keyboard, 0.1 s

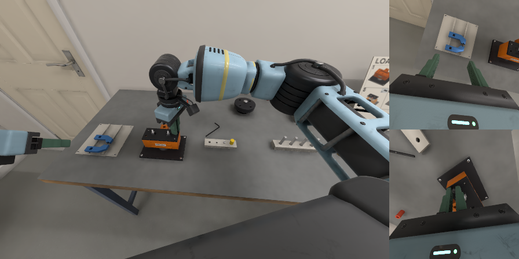R -70 348 324, 0 100 0, -42 0 -91, 9. L -395 286 216, 1 81 59, 100 1 -2, 66. Base. Head -14 47. Camera 445, 0 73 68, 100 0 0

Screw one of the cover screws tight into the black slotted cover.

R> e9 x9
